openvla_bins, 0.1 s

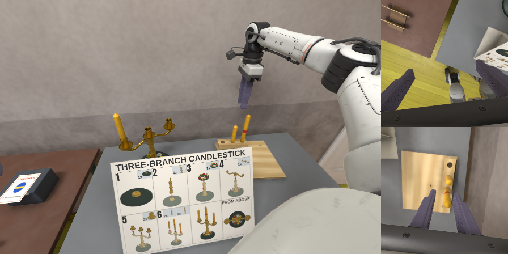R 220 -102 672, 0 80 59, -1 -59 80, 36. L -380 94 226, 0 80 60, 79 -37 49, 128. Base. Head -38 37. Camera 595, 0 -80 -60

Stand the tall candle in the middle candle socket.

140 132 136 128 128 128 72 128 128 128 128 128 128 255 128 128 128 128 128
